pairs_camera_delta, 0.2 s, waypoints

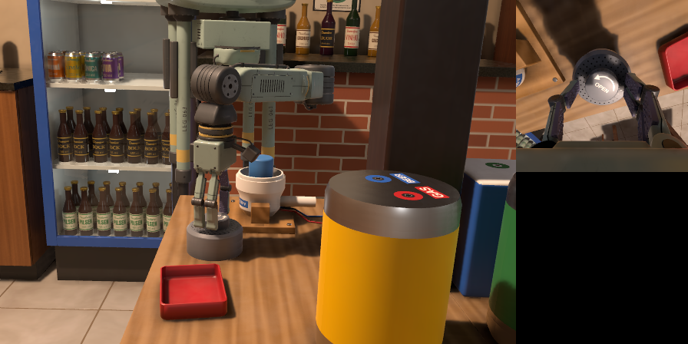R -82 79 1008, -3 96 27, -33 25 -91, 74. Camera 427, 3 -96 -27

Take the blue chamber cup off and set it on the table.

position x=+4 y=-45 z=-7 rotation rx=-0.6 ry=+2.2 rz=+0.6 grip=+4
